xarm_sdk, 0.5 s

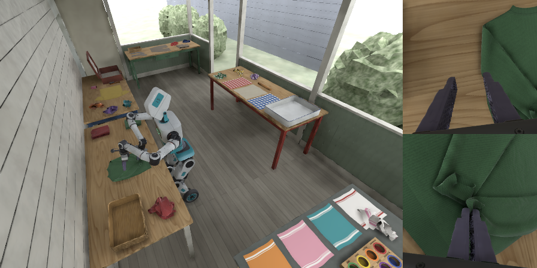R 411 -21 35, 35 -22 -91, 77 -49 41, 3. L 547 201 198, 26 0 -97, 0 -100 0, 44. Base. Camera 387 1572 1506, -32 -70 -64, -89 45 -5
right.set_servo_cartesian([411.4, -20.7, 34.8, 155.5, -0.2, 57.8])
right.set_gripper_position(22)
left.set_servo_cartesian([547.0, 200.7, 198.1, 179.9, -14.9, 0.0])
left.set_gripper_position(294)
base.move(0.0, 0.0, 0.0)

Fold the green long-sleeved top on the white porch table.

right.set_servo_cartesian([411.4, -20.8, 34.9, 155.4, -0.1, 57.9])
right.set_gripper_position(135)
left.set_servo_cartesian([546.8, 200.7, 197.9, 179.9, -14.9, 0.0])
